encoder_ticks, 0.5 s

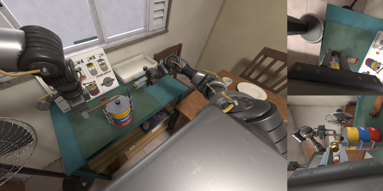R joints 38 51 -29 88 -71 54 -75, 480 -250 213, -9 100 -1, 25 2 -97, 24. L joints 119 0 -111 104 -68 25 106, 452 29 222, -2 9 -100, 100 7 -1, 24. Torso joints 768. Base. Camera 114 -44 620, 53 -37 -76, -57 -82 0
2480,2629,1718,3054,1245,2666,1197,24,3397,2046,789,3227,1270,2333,3253,24,768,0,0,2048

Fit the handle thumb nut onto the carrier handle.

2433,2641,1757,3102,1292,2654,1246,0,3389,1960,799,3128,1264,2357,3247,0,769,0,0,2048
